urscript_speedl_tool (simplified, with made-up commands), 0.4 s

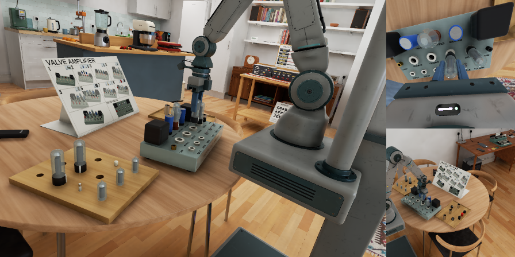R 43 245 880, 0 100 -1, 43 0 90, 28. Base. Camera 1128, 5 35 93, 99 -13 0

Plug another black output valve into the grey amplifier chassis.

speedl(in_tool([0.002, 0.000, 0.002, 0.00, 0.00, 0.00]), a=5)
rq_move(255)
set_base([0.000, 0.000, 0.000])
